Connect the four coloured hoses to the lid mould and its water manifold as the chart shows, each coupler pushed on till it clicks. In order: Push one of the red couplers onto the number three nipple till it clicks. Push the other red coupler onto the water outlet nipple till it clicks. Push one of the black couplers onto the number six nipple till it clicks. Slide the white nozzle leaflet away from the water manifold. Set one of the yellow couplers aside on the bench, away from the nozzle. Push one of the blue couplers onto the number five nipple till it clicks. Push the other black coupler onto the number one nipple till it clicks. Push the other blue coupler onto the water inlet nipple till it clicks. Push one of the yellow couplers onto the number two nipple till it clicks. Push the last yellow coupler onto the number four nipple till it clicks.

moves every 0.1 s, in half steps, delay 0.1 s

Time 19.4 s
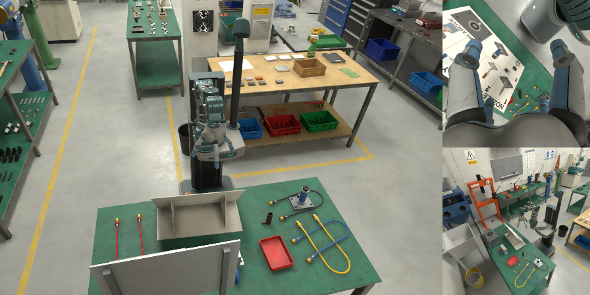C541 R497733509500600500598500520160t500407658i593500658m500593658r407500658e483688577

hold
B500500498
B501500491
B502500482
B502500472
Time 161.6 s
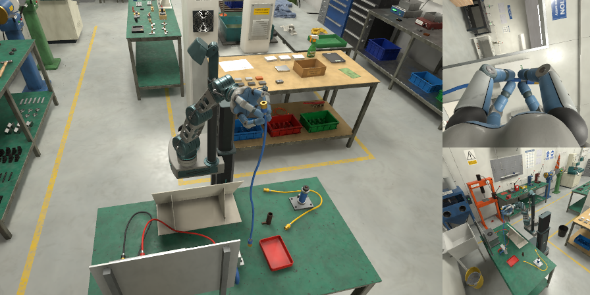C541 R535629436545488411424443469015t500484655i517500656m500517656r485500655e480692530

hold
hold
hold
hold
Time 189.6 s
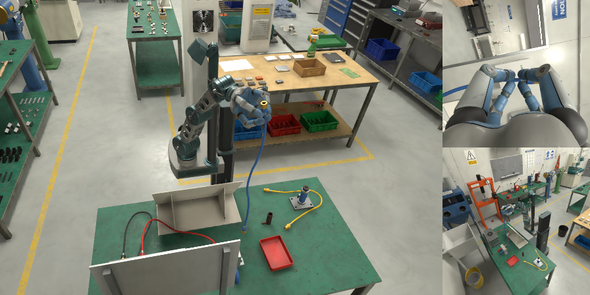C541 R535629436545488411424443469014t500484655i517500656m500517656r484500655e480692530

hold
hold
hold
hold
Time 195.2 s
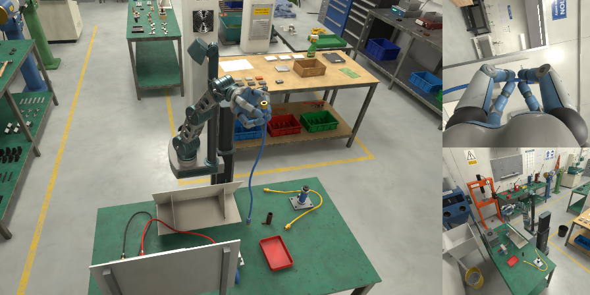C541 R535629436545488411424443469014t500484655i517500656m500517656r484500655e480692530

hold
hold
hold
hold
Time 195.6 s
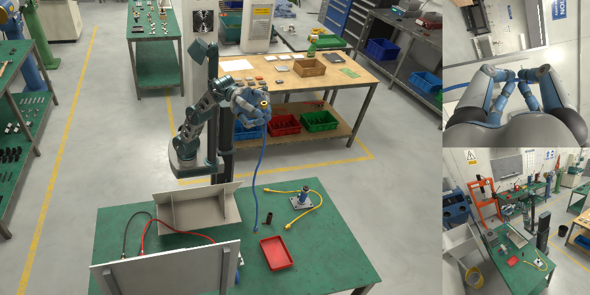C541 R535629436545488411424443469014t500484655i517500656m500517656r484500655e480692530

hold
hold
hold
hold
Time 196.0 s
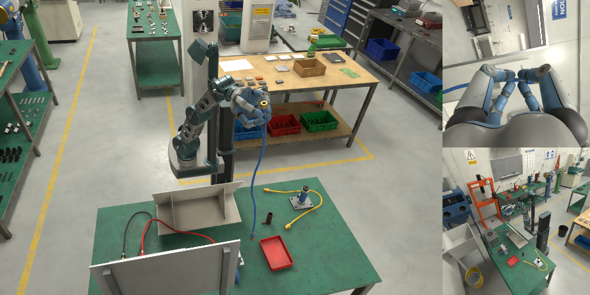C541 R535629436545488411424443469014t500484655i517500656m500517656r484500655e480692530

hold
hold
hold
hold
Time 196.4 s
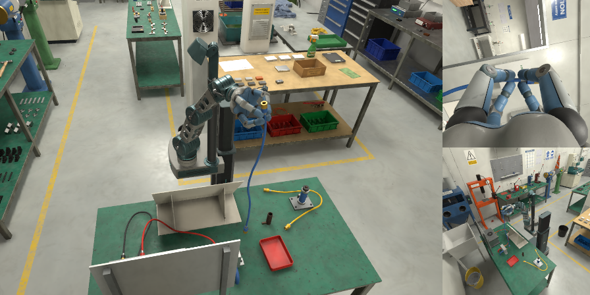C541 R535629436545488411424443469014t500484655i517500656m500517656r484500655e480692530

hold
hold
hold
hold
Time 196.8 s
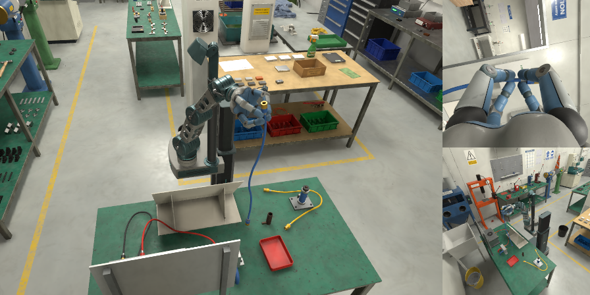C541 R535629436545488411424443469014t500484655i517500656m500517656r484500655e480692530

hold
hold
hold
hold
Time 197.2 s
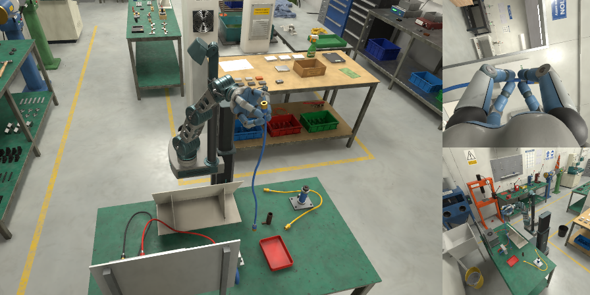C541 R535629436545488411424443469014t500484655i517500656m500517656r484500655e480692530

hold
hold
hold
hold
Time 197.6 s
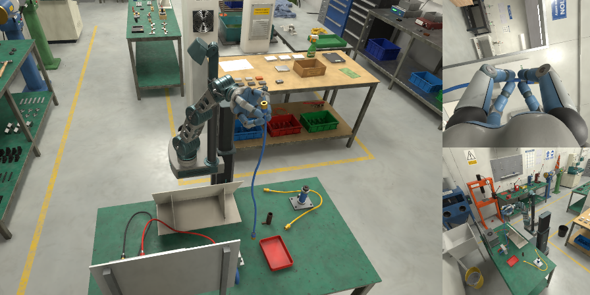C541 R535629436545488411424443469014t500484655i517500656m500517656r484500655e480692530

hold
hold
hold
hold
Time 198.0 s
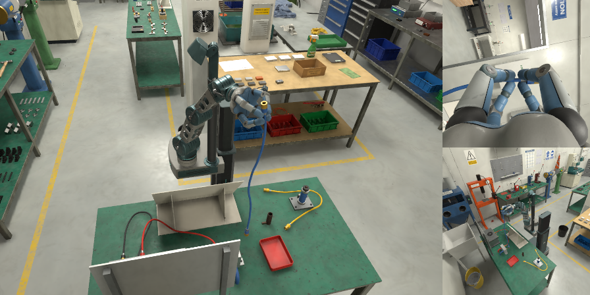C541 R535629436545488411424443469014t500484655i517500656m500517656r484500655e480692530

hold
hold
hold
hold
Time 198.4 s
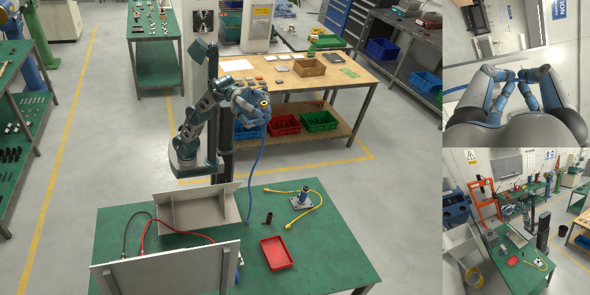C541 R535629436545488411424443469014t500484655i517500656m500517656r484500655e480692530

hold
hold
hold
hold
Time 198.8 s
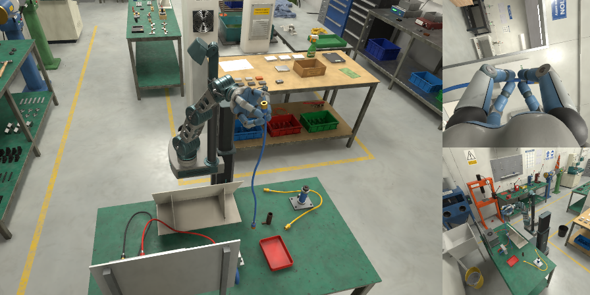C541 R535629436545488411424443469014t500484655i517500656m500517656r484500655e480692530

hold
hold
hold
hold
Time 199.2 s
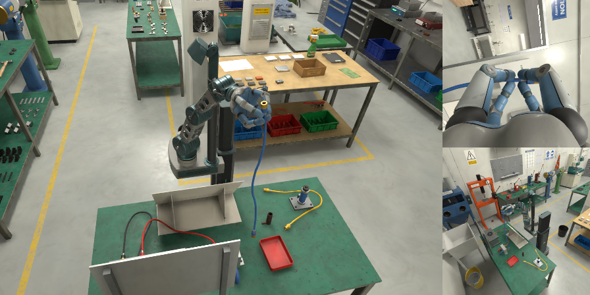C541 R535629436545488411424443469014t500484655i517500656m500517656r484500655e480692530

hold
hold
hold
hold
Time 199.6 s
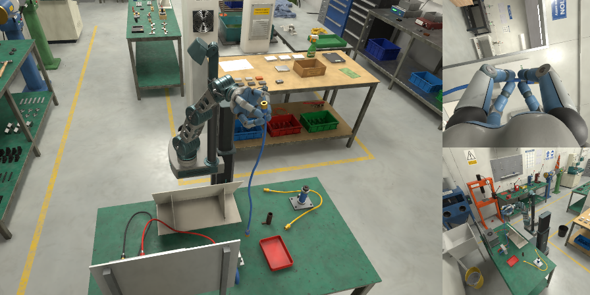C541 R535629436545488411424443469014t500484655i517500656m500517656r484500655e480692530

hold
hold
hold
hold
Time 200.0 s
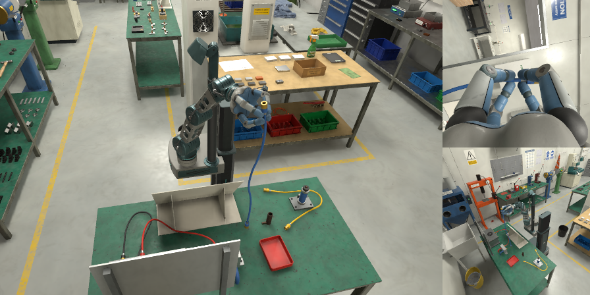C541 R535629436545488411424443469014t500484655i517500656m500517656r484500655e480692530

hold
hold
hold
hold
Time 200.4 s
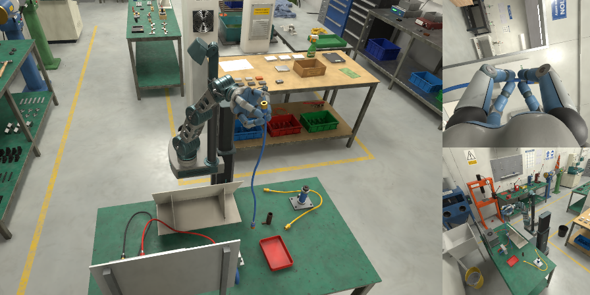C541 R535629436545488411424443469014t500484655i517500656m500517656r484500655e480692530

hold
hold
hold
hold
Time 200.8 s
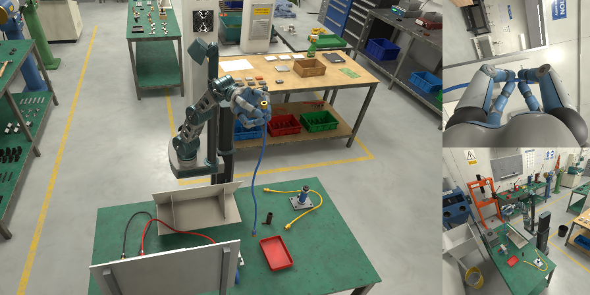C541 R535629436545488411424443469014t500484655i517500656m500517656r484500655e480692530

hold
hold
hold
hold
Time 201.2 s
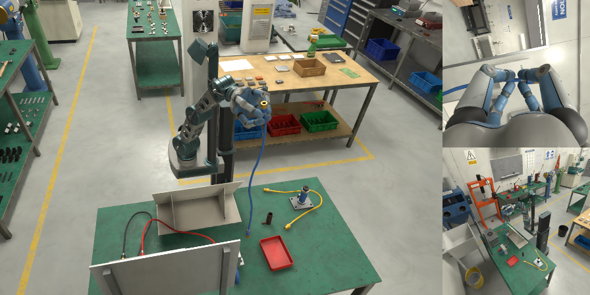C541 R535629436545488411424443469014t500484655i517500656m500517656r484500655e480692530

hold
hold
hold
hold
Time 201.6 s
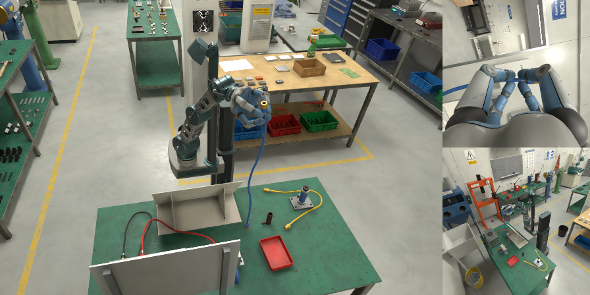C541 R535629436545488411424443469014t500484655i517500656m500517656r484500655e480692530

hold
hold
hold
hold
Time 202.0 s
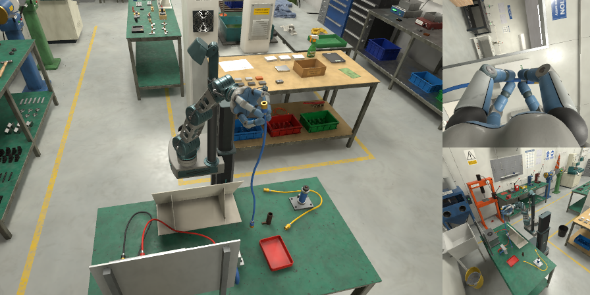C541 R535629436545488411424443469014t500484655i517500656m500517656r484500655e480692530

hold
hold
hold
hold
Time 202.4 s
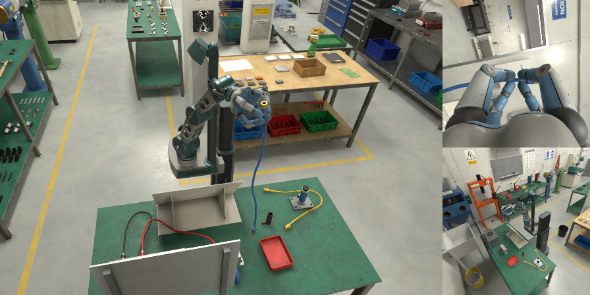C541 R535629436545488411424443469014t500484655i517500656m500517656r484500655e480692530

hold
hold
hold
hold
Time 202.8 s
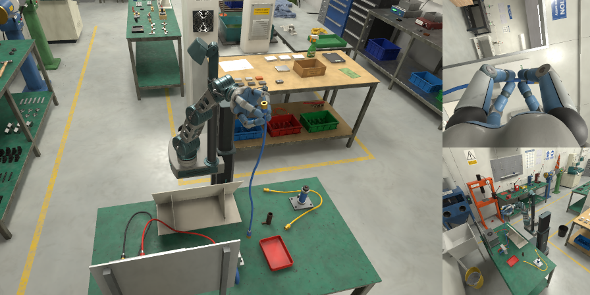C541 R535629436545488411424443469014t500484655i517500656m500517656r484500655e480692530

hold
hold
hold
hold
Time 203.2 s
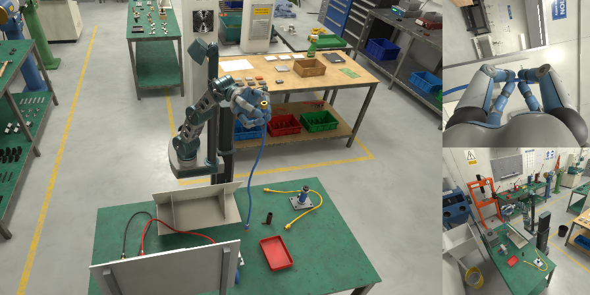C541 R535629436545488411424443469014t500484655i517500656m500517656r484500655e480692530

hold
hold
hold
hold
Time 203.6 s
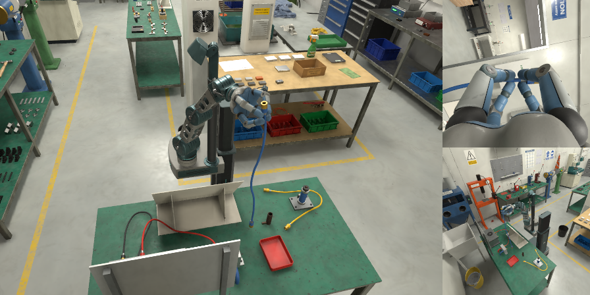C541 R535629436545488411424443469014t500484655i517500656m500517656r484500655e480692530

hold
hold
hold
hold
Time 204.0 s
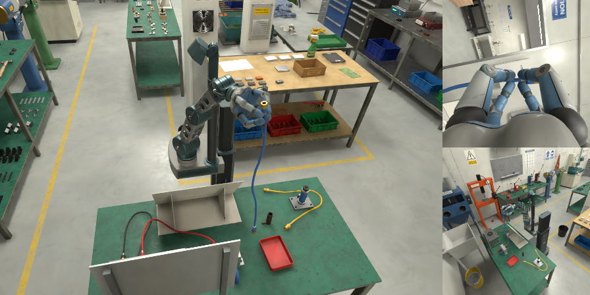C541 R535629436545488411424443469014t500484655i517500656m500517656r484500655e480692530

hold
hold
hold
hold
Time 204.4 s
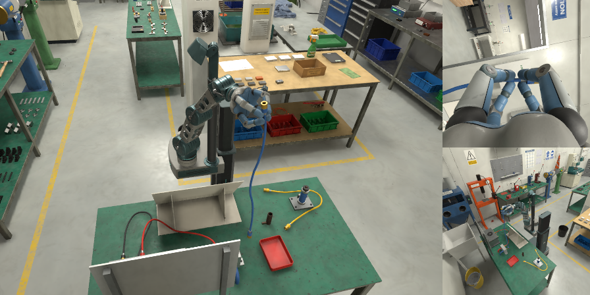C541 R535629436545488411424443469014t500484655i517500656m500517656r484500655e480692530

hold
hold
hold
hold
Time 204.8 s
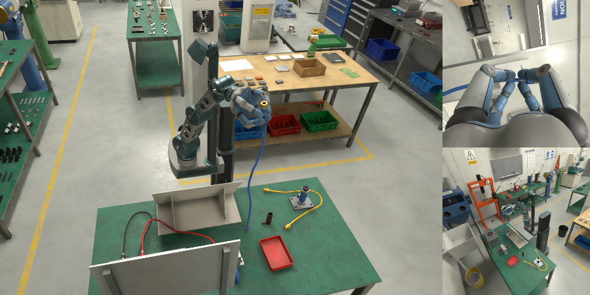C541 R535629436545488411424443469014t500484655i517500656m500517656r484500655e480692530

hold
hold
hold
hold
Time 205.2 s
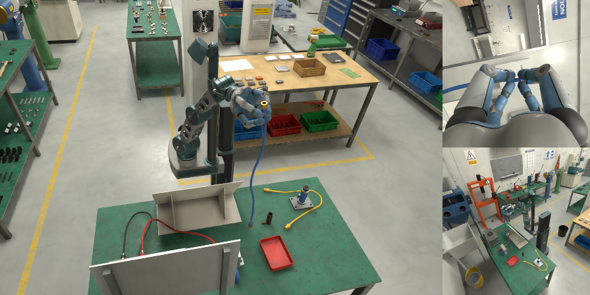C541 R535629436545488411424443469014t500484655i517500656m500517656r484500656e480692530

hold
hold
hold
hold
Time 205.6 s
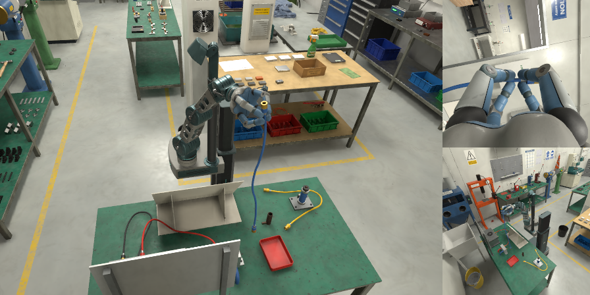C541 R535629436545488411424443469014t500484655i517500656m500517656r484500656e480692530

hold
hold
hold
hold
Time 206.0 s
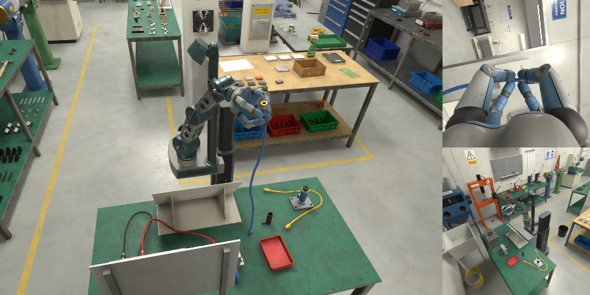C541 R535629436545488411424443469014t500484655i517500656m500517656r484500656e480692530

hold
hold
hold
hold
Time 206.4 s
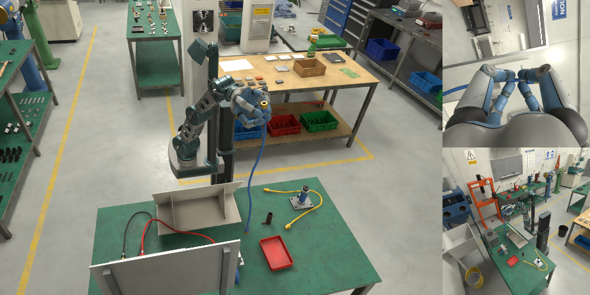C541 R535629436545488411424443469014t500484655i517500656m500517656r484500656e480692530

hold
hold
hold
hold
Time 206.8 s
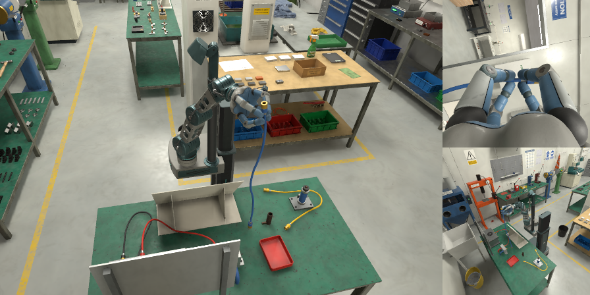C541 R535629436545488411424443469014t500485655i517500656m500517656r484500656e480692530

hold
hold
hold
hold
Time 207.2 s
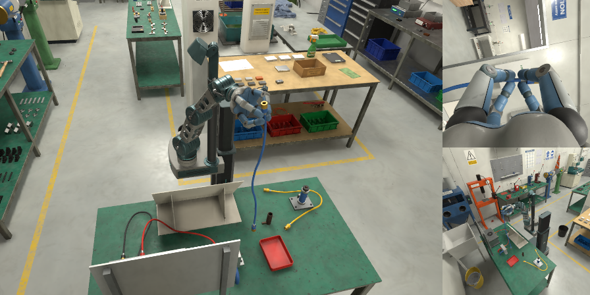C541 R535629436545488411424443469014t500485655i517500656m500517656r484500656e480692530

hold
hold
hold
hold
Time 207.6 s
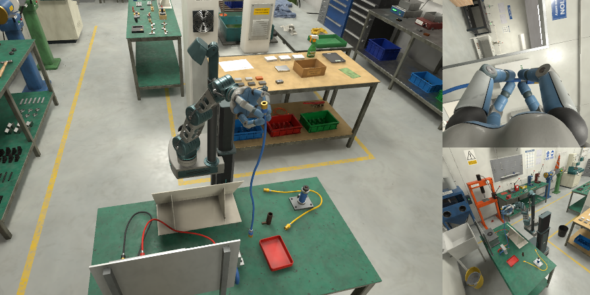C541 R535629436545488411424443469014t500485655i517500656m500517656r484500656e480692530

hold
hold
hold
hold
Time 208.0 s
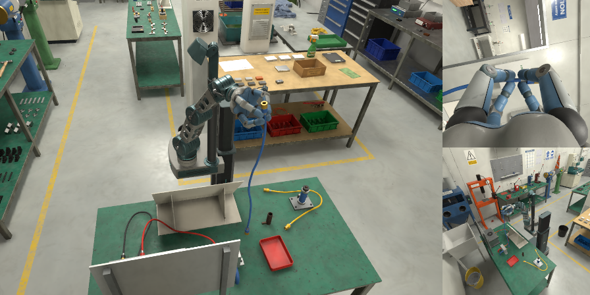C541 R535629436545488411424443469014t500485655i517500656m500517656r484500656e480692530

hold
hold
hold
hold
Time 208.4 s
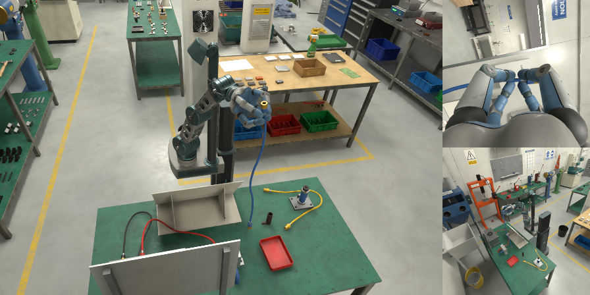C541 R535629436545488411424443469014t500485655i517500656m500517656r484500656e480692530

hold
hold
hold
hold
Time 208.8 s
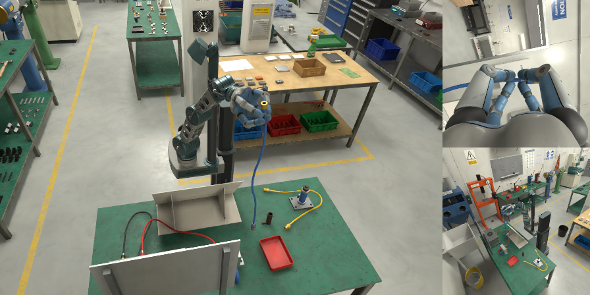C541 R535629436545488411424443469014t500485655i517500656m500517656r484500656e480692530

hold
hold
hold
hold
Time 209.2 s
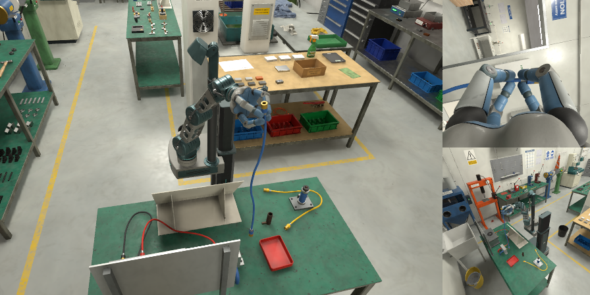C541 R535629436545488411424443469014t500485655i517500656m500517656r484500656e480692530

hold
hold
hold
hold
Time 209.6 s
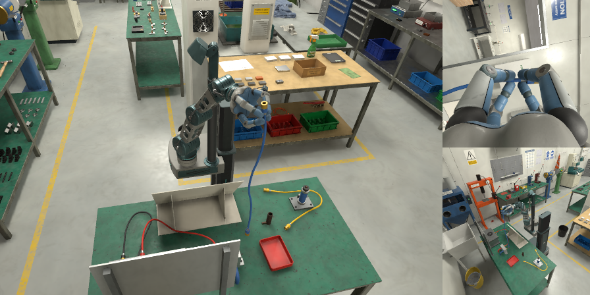C541 R535629436545488411424443469014t500485655i517500656m500517656r484500656e480692530

hold
hold
hold
hold
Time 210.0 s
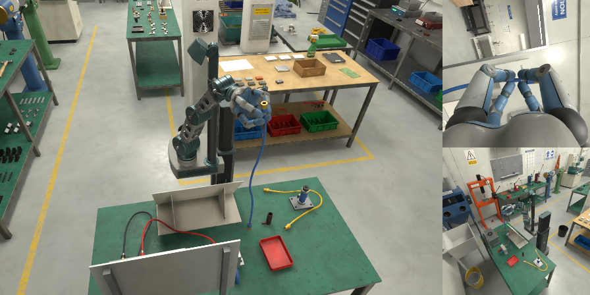C541 R535629436545488411424443469014t500485655i517500656m500517656r484500656e480692530

hold
hold
hold
hold
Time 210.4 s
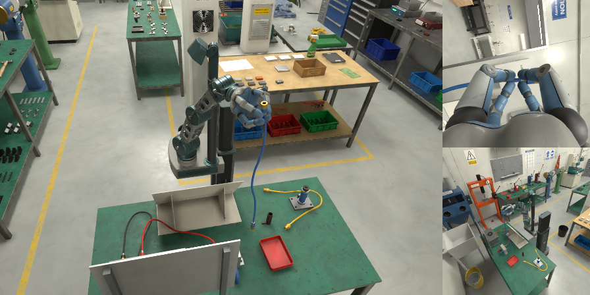C541 R535629436545488411424443469014t500485655i517500656m500517656r484500656e480692530

hold
hold
hold
hold
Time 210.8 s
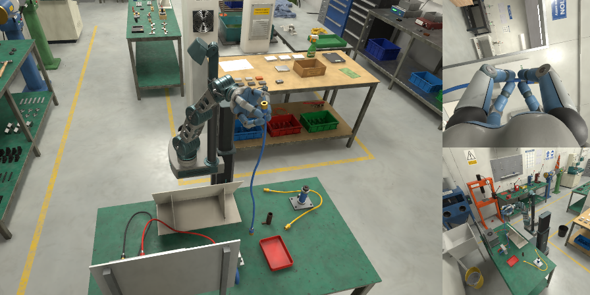C541 R535629436545488411424443469014t500485655i517500656m500517656r484500656e480692530

hold
hold
hold
hold
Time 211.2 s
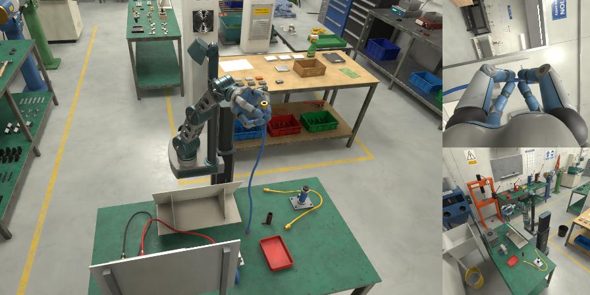C541 R535629436545488411424443469014t500485655i517500656m500517656r484500656e480692530

hold
hold
hold
hold
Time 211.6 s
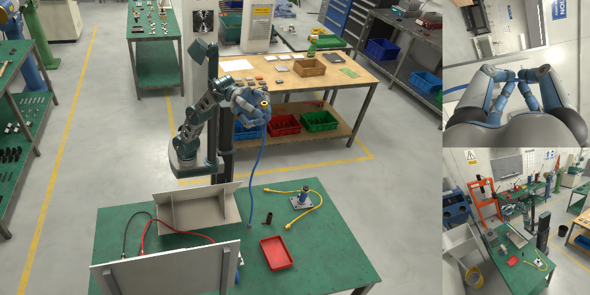C541 R535629436545488411424443469014t500485655i517500656m500517656r484500656e480692530

hold
hold
hold
hold
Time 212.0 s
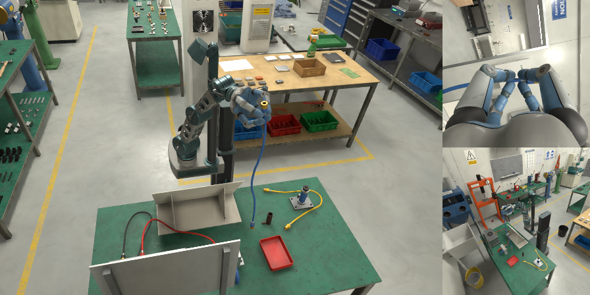C541 R535629436545488411424443469014t500485655i517500656m500517656r484500656e480692530

hold
hold
hold
hold
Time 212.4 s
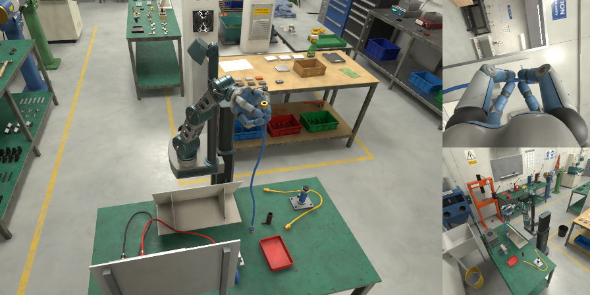C541 R535629436545488411424443469014t500485654i517500656m500517656r484500656e480692530

hold
hold
hold
hold
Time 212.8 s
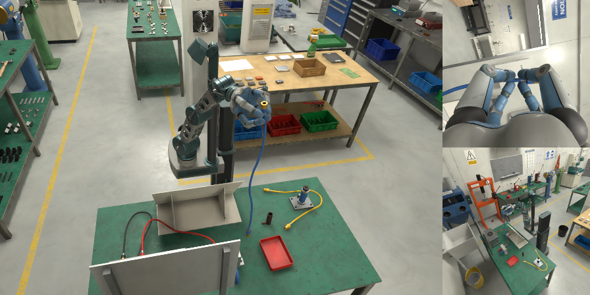C541 R535629436545488411424443469014t500485654i517500656m500517656r484500656e480692530

hold
hold
hold
hold
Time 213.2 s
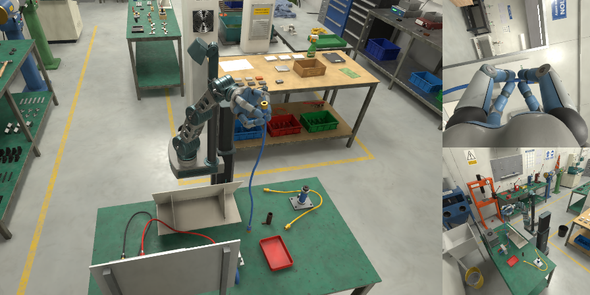C541 R535629436545488411424443469014t500485654i517500656m500517656r484500656e480692530

hold
hold
hold
hold
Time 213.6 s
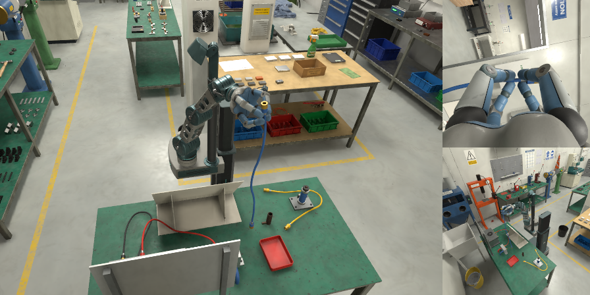C541 R535629436545488411424443469014t500485654i517500656m500517656r484500656e480692530

hold
hold
hold
hold
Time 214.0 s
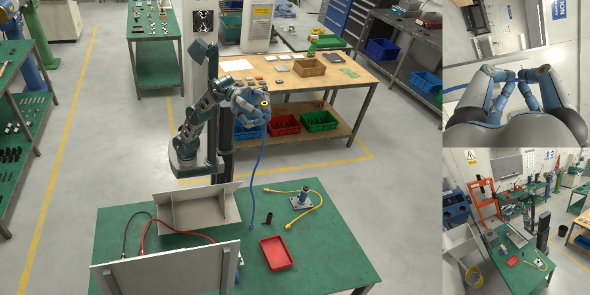C541 R535629436545488411424443469014t500485654i517500656m500517656r484500656e480692530

hold
hold
hold
hold
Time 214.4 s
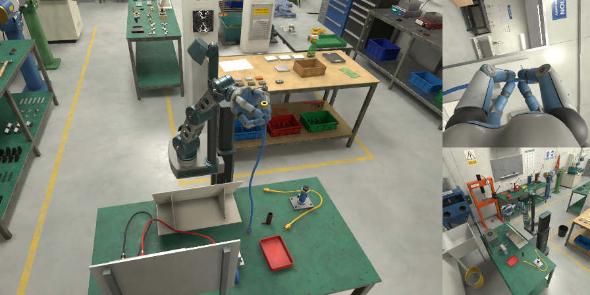C541 R535629436545488411424443469014t500485654i517500656m500517656r484500656e480692530

hold
hold
hold
hold
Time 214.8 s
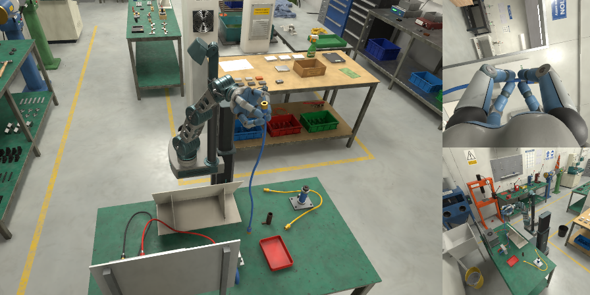C541 R535629436545488411424443469014t500485654i517500656m500517656r484500656e480692530

hold
hold
hold
hold
